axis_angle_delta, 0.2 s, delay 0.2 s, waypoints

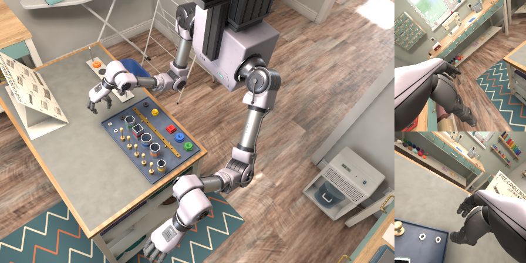R 484 -287 161, 0 0 -100, 99 -17 0, 46, tips 15 16 124, 23 77 125, 5 77 125, -11 40 67, -27 38 59. L 593 425 293, 0 0 -100, -100 0 0, 96, tips 15 12 123, 26 -105 124, 5 -106 125, -16 -106 122, -40 -102 103. Base. Camera 724 641 1292, -40 -42 -82, -80 59 9

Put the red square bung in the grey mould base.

right position: -0.1 0.1 -0.1; rotation: 0.46 0.28 -0.84 0.2; gripper: 4.7; thumb: 0.0 0.0 0.0; index: 0.0 0.1 0.0; middle: 0.0 -0.1 0.0; ring: 0.0 0.0 0.0; little: 0.0 0.0 -0.1
left position: -0.1 0.1 0.0
base: -2.2 0.7 1.1
